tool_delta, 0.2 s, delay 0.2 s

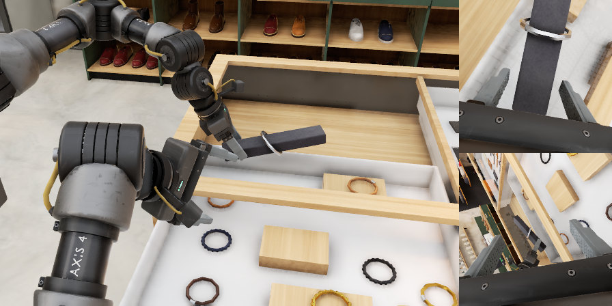R -24 462 578, 60 58 55, -38 81 -45, 98. L 20 637 965, 51 86 8, 15 0 -99, 76. Camera 788, 0 56 83, 100 1 0

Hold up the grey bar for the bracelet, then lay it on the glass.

R500500500 L504500436500500500500
